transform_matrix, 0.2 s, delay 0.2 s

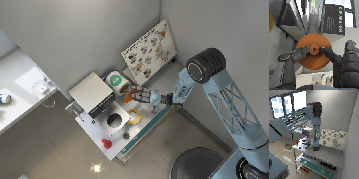R 781 111 189, 76 65 -5, 0 8 100, 28, tips 0 -27 174, 30 108 171, 0 25 177, -30 94 176. Base. Camera 361 377 1281, 38 -25 -89, -65 -75 -7
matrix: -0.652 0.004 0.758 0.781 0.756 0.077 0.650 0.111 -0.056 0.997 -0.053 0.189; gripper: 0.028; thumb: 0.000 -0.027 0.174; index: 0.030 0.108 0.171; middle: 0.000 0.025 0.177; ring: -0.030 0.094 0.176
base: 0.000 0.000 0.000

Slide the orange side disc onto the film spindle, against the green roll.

matrix: -0.659 0.006 0.752 0.804 0.750 0.085 0.656 0.113 -0.060 0.996 -0.061 0.190; gripper: 0.013; thumb: 0.000 0.007 0.159; index: 0.030 0.107 0.171; middle: 0.000 -0.026 0.147
